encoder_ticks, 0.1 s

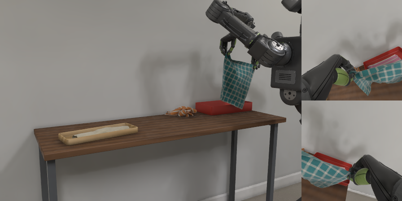R joints 74 47 -50 125 57 -97 76, 471 -148 304, 12 25 -96, 99 -14 9, 0, tips 15 41 125, 22 51 126, 4 49 126, -13 47 122, -27 49 109. L joints 136 29 -106 112 87 -83 91, 458 87 387, 10 2 -100, -98 -19 -10, 0, tips 15 -45 122, 21 -57 125, 4 -56 125, -12 -51 121, -28 -53 110. Torso joints 406. Base. Camera -851 1285 376, 88 -45 -16, -46 -89 0
2893,2578,1478,3475,2696,949,2916,0,15,41,125,22,51,126,4,49,126,-13,47,122,-27,49,109,3597,2383,847,3323,3039,1101,3079,0,15,-45,122,21,-57,125,4,-56,125,-12,-51,121,-28,-53,110,406,0,0,2048

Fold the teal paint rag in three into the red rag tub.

2952,2559,1473,3452,2727,897,2864,0,18,66,114,19,35,119,5,41,123,-13,47,122,-27,49,109,3600,2397,842,3334,3032,1129,3053,0,17,-60,115,20,-45,120,5,-51,122,-12,-52,121,-28,-53,110,405,0,0,2048
